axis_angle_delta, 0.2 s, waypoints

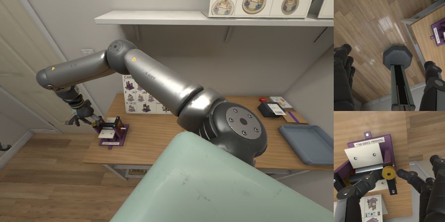R 666 -115 178, 3 2 -100, 88 48 4, 29, tips 0 -25 145, 23 78 145, 0 22 146, -23 78 145. L 594 193 373, 0 0 -100, 0 -100 0, 126, tips 0 76 145, 23 -74 147, 0 -74 147, -23 -74 147. Base. Head -54 48. Camera 103 -63 703, 39 -54 -75, -81 -59 0

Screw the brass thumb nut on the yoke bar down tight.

right position: 0.0 0.1 -0.1; rotation: 0.00 0.00 1.00 37.5; gripper: 3.2; thumb: 0.0 -0.1 0.0; index: 0.0 2.0 -1.2; middle: 0.0 0.2 0.1; ring: 0.0 2.0 -1.3
left position: 0.1 0.1 -0.1; rotation: 0.07 -0.99 0.09 0.1
base: -0.1 0.0 0.0
